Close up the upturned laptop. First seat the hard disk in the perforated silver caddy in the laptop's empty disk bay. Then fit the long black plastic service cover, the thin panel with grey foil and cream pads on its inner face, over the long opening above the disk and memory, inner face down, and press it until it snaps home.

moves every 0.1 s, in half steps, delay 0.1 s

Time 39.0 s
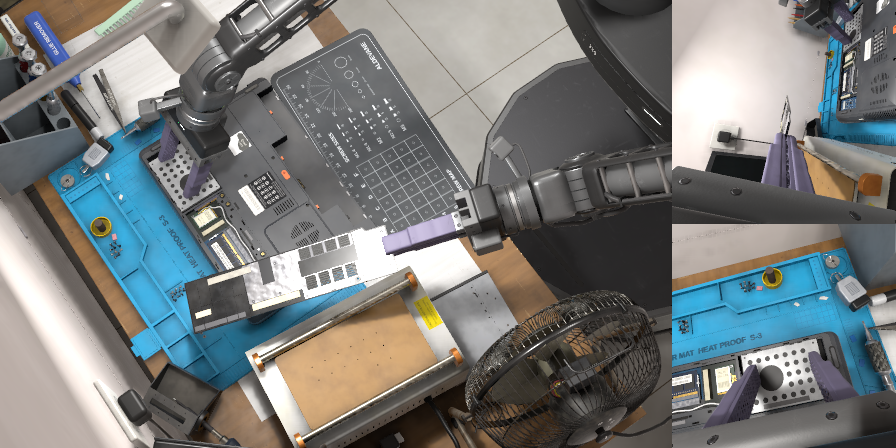C570 R428883409467592478444500583062e521798464 L505836363405521477520598505001e621756365

L496502500
hold
hold
R510538497
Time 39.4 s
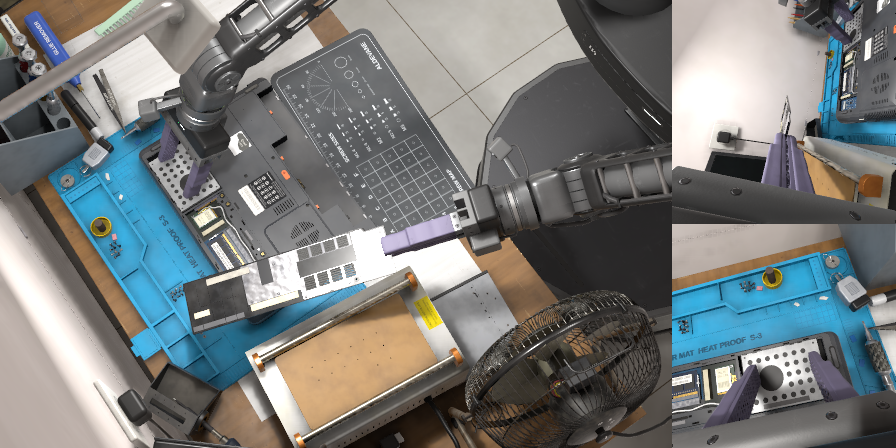C570 R428883409467592478444500583062e521798464 L505836363405520477520598505001e620756365

R508524497 L497500503488504498500
R507496498500500496500 L495502507471510493500
R510462502498504493504 L495506513446518490500
R518424505495512492500 L499508519421526487500
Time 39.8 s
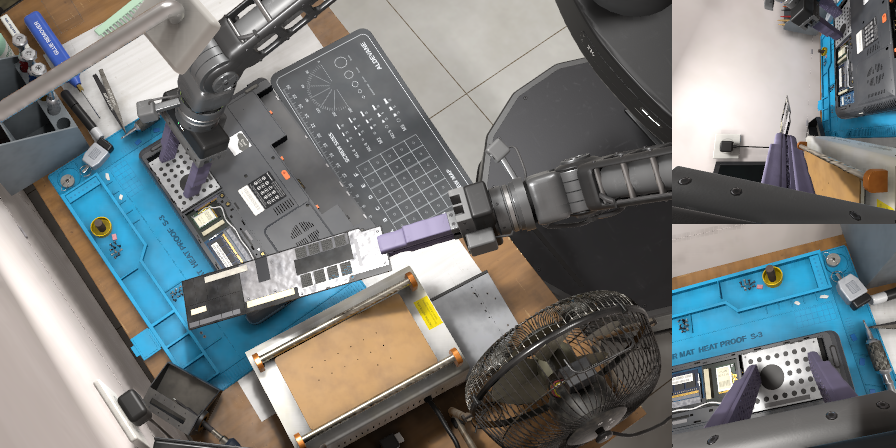C570 R428882409469593478444501583060e521798463 L504837364404521479524596488001e620756366

R526402510492520488514 L500508523408530484500
R532398510491526484500 L499510525403530484500
R535402509492528482518 L496512526402530488500
R539408511492528482500 L494512528403532491500e471498532
